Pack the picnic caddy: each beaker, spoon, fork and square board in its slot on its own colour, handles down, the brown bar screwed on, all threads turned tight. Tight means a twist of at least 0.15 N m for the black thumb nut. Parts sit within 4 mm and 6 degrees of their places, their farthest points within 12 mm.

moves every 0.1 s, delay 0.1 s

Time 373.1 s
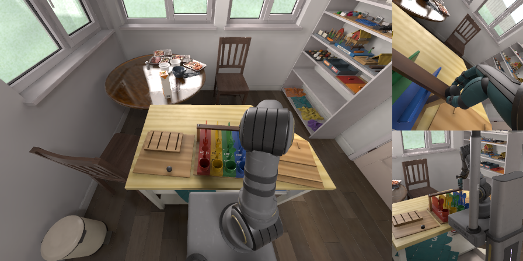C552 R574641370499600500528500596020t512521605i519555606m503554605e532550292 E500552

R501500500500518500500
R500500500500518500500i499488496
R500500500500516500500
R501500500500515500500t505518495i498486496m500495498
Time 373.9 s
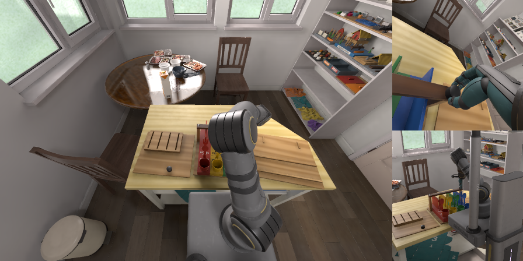C552 R574641370499600500560500580019t508522604i518554606m504555605e516557295 E500552

Rt511522493
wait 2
Rt512525491i498483494m500492497
R501499500500502500500t513530488i498480492m500491496
R501499499500504500500t514530487m500490496e487509504
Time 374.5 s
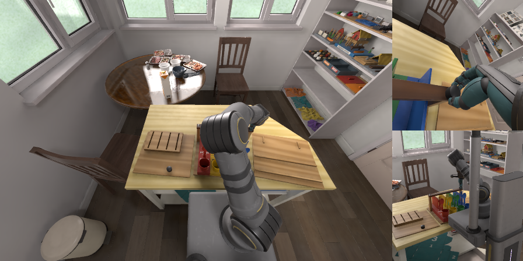C552 R574641370499600500562500578019t507522604i518554606m504555605e514558296 E500552

R501499500500507500500e481515506
R501499500499509499500t514530487e474522508
R502499500499512500500e472528510
R502499499499512500500e471531510
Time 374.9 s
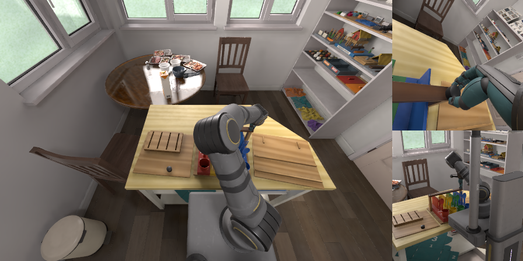C552 R574641370500600500568500574019t507523604i518554606m504555605e508563298 E500552

R502499499500511500500t516530487e473533510
R502500499500509500500e474538510
R501499500500508500500e476540510
R501499500
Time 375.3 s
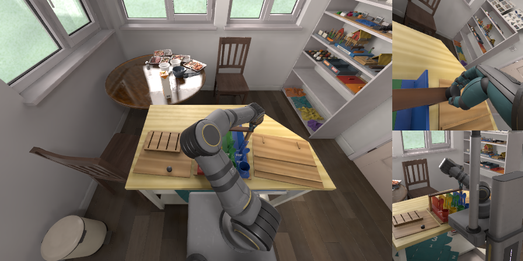C552 R574641370499600500575500566019t507523604i518553606m504555605e501571300 E500552

Rt517531486i498479491e490519504
hold
hold
Rt519532486i502480492m500491496
